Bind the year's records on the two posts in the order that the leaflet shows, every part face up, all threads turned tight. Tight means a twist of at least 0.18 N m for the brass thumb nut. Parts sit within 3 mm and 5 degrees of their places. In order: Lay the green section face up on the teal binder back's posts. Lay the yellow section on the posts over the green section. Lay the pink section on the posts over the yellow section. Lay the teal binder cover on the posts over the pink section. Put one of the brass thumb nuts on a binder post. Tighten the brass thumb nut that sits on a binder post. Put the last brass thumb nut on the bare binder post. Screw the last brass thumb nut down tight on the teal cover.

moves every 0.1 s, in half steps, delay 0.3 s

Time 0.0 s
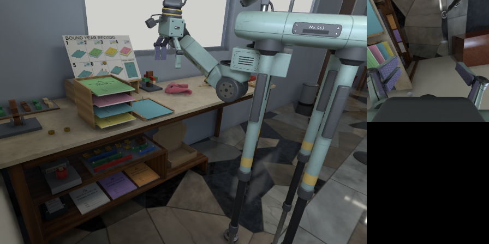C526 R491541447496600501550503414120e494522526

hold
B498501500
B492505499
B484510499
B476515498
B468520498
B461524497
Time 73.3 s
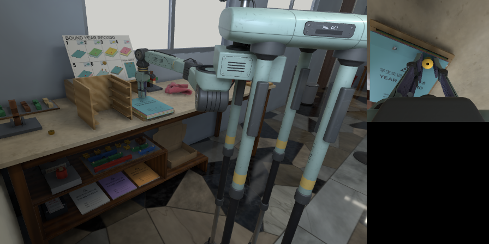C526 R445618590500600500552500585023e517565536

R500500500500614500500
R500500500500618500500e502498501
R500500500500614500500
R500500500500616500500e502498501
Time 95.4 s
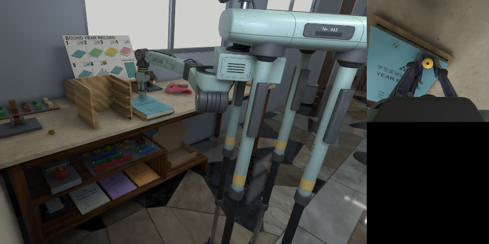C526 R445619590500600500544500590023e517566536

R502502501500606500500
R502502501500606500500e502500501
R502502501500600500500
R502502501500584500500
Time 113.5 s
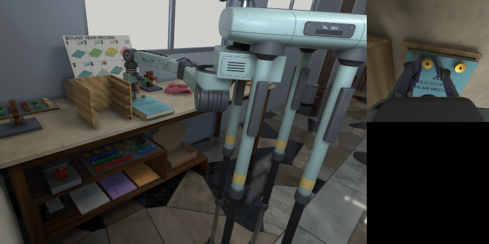C526 R430618577500600500563501577032e510565535

R498500499500386500500e498496499
R500500500500386500500
R500500500500384500500
R500500500500386500500e503502499
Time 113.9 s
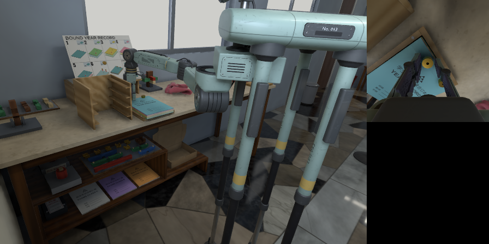C526 R430618577500600500475500597032e510565535

R498500499502386501500
R500498500502384501500
R500500500500384500500e503498499
R500500500500386500500
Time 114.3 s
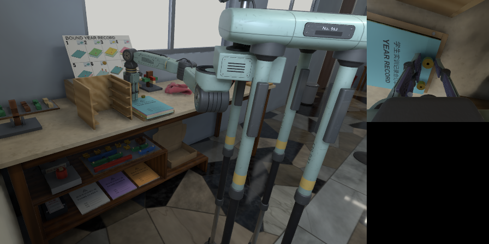C526 R430618577500600500412500548032e510565534

R500500500500384500500
R501500498500386500500e499498502
R500500500500410500500
R500500500500452500500
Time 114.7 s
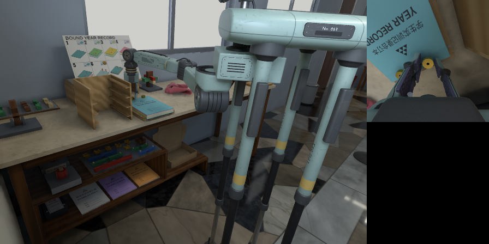C526 R430618577500600500406500467032e510565535

hold
hold
R500500500500502500480
hold
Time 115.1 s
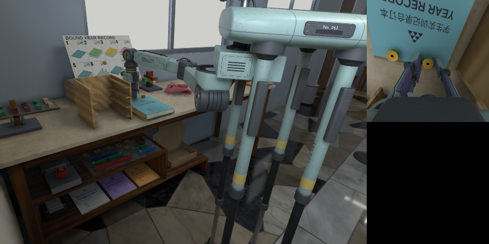C526 R430618577500600500441500419032e510565535

R500500500500500500500
hold
hold
hold
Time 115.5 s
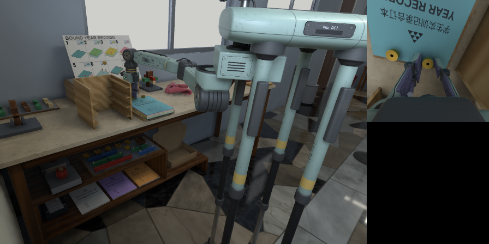C526 R430618577500600500442500418028e510565535

hold
hold
R500500500500524500500
R500500500500568500500
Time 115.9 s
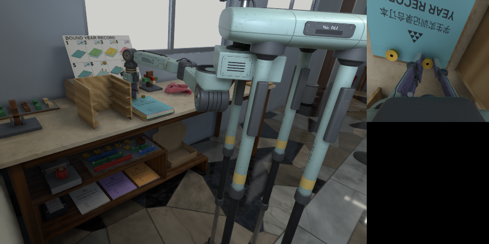C526 R430618577500600500442500418023e510565535

R499500502500602500500e500496500
R499500502500616500500
R499500502500616500500
R500500500500614500500e497498501
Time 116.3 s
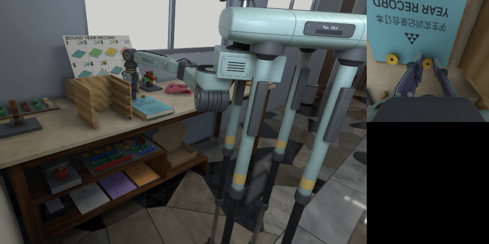C526 R430618577500600500427500432023e510566535

R502500501500616500500
R502500501500614500500e497496501
R502500501498616499500
R502500501500616500500
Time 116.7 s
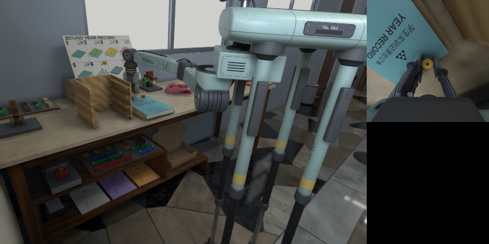C526 R430618577500600500400500509023e510565535

R502500501500616500500e502496501
R502500501498616499500
R502500501498616499500
R502500501500614500500e502502501
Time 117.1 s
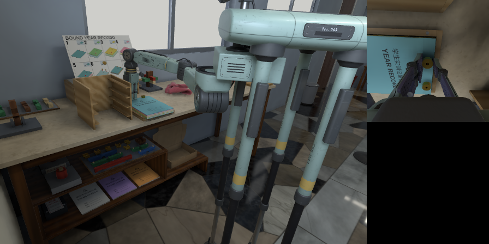C526 R430618577499600500439499579023e510565535

R502500501500614500500
R501500498498616499500e498496499
R501500498498614499500
R501500498500614500500e502496501
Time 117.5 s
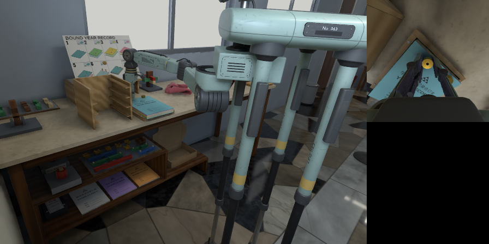C526 R430618577500600500507500600023e510565535

R501500498500614500500
R501500498500618500500e500496500
R501500498500616500500
R500500500499614502500
